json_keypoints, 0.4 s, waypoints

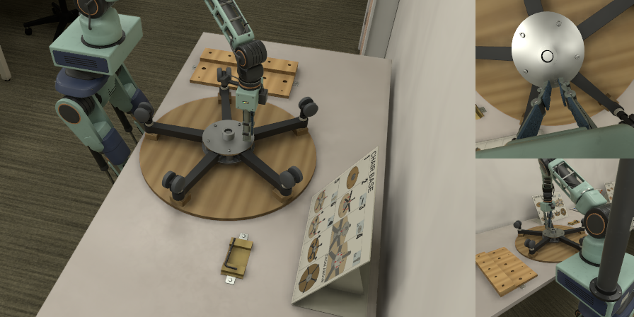R 599 -222 90, 0 0 -100, 0 100 0, 20. Base. Camera 844 -1361 1116, -17 69 -70, 97 25 1
{"arm": {"points": [598.5, -222.0, 210.4, 599.0, -242.3, 90.4, 599.1, -202.2, 90.3]}, "base": [0.0, 0.0, 0.000]}

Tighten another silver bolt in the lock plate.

{"arm": {"points": [561.9, -272.8, 215.0, 558.2, -292.5, 95.1, 566.4, -253.3, 95.0]}}
